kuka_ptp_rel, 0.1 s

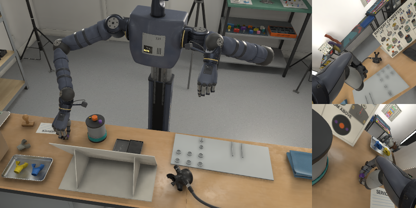R joints 43 63 -69 98 37 -44 51, 545 -344 15, 0 0 -100, 100 0 0, 9, tips 15 33 124, 24 58 125, 7 57 125, -10 40 64, -21 39 58. L joints 94 76 -64 129 80 -90 51, 441 299 373, 0 0 -100, -100 0 0, 0, tips 21 -44 80, 17 -48 124, 6 -43 74, -10 -40 66, -22 -38 60. Torso joints 831. Base. Camera 1375 335 1112, -73 -18 -66, -26 96 3

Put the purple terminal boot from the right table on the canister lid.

R: PTP_REL {A1 1.61, A2 1.04, A3 -0.75, A4 1.82, A5 0.85, A6 -1.17, A7 0.39}
R: GRIP(0.0)
R: SET_thumb({thumb_x -0.3, thumb_y 1.0, thumb_z -0.3})
R: SET_ring({ring_x 0.0, ring_y 0.0, ring_z -1.7})
R: SET_little({little_x 0.6, little_y 0.0, little_z -1.2})
L: PTP_REL {A1 0.09, A2 0.00, A3 0.06, A4 -0.01, A5 0.09, A6 -0.09, A7 -0.01}
